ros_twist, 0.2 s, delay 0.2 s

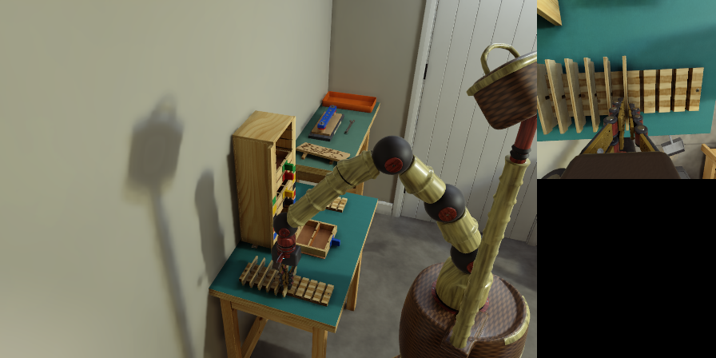R 543 294 40, -1 -1 -100, -96 -28 1, 5. Base. Camera -131 1192 1268, 53 -64 -56, -78 -62 -3

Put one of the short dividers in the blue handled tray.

twist: {linear: {x: 0.000, y: 0.002, z: 0.046}, angular: {x: 0.00, y: 0.00, z: 0.00}}
gripper: {position: 0.000}
cmd_vel: {linear: {x: 0.000, y: 0.000}, angular: {z: 0.00}}
